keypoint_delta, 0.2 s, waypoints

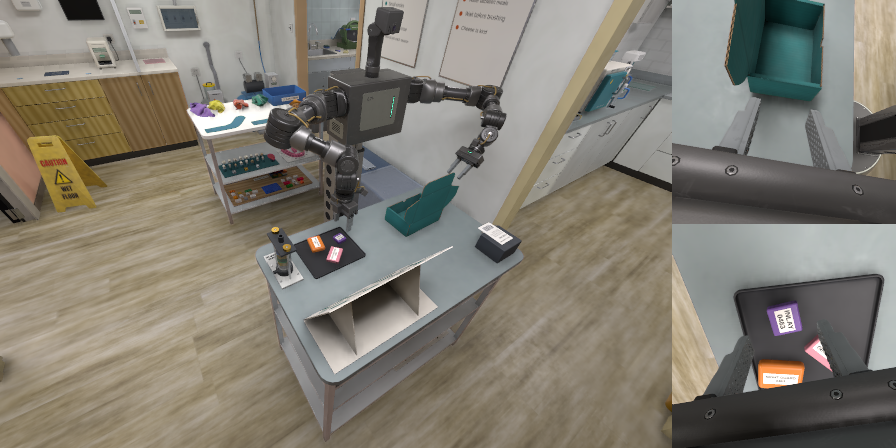R 58 745 854, 0 100 0, 63 0 -78, 66. L 570 649 1112, -61 69 -39, -52 2 85, 48. Base. Camera 1659, 3 66 75, 100 -4 0

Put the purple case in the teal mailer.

R490526494500500500500500500 L504500502496494492501497495 B500500500
